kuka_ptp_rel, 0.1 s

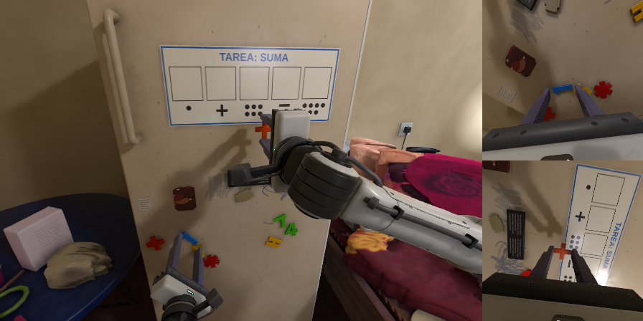R joints 80 29 -65 115 4 -79 -22, 633 -71 1083, 99 11 0, 0 0 100, 45. L joints 61 27 -103 95 -33 -84 64, 634 132 754, 99 11 0, 8 -66 -75, 63. Torso joints 193. Base. Head -2 22. Camera 163 -2 1200, 93 -2 -37, -3 -100 0

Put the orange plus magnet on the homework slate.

R: PTP_REL {A1 2.75, A2 -4.14, A3 0.61, A4 -3.30, A5 1.21, A6 -1.68, A7 -1.19}
R: GRIP(42.7)
